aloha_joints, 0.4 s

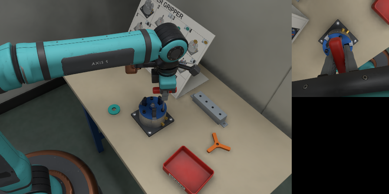R joints 6 -4 100 0 83 -164, 615 -58 175, 1 0 -100, -38 -92 -1, 17. Camera 324 -507 840, 27 55 -79, 90 -44 0
[0.105, -0.071, 1.752, 0.005, 1.449, -2.855, 0.15]

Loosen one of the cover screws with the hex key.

[0.103, -0.070, 1.737, 0.001, 1.467, -2.390, 0.00]
